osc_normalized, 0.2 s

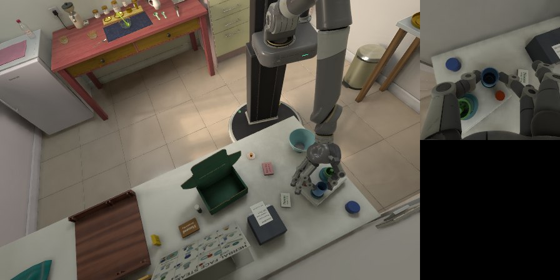R 740 -41 118, 64 -11 -76, -17 -99 0, 32, tips 0 -29 175, 30 94 176, 0 26 177, -30 95 177. Base. Camera 974 -385 951, -54 -4 -84, 15 98 -15

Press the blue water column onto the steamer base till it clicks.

[0.003, 0.003, -0.013, 0.000, 0.000, 0.000, 0.77, 0.000, 0.000, 0.000, 0.000, 0.000, 0.000, 0.000, 0.000, 0.000, 0.000, 0.000, 0.000, 0.000, 0.000, 0.000]
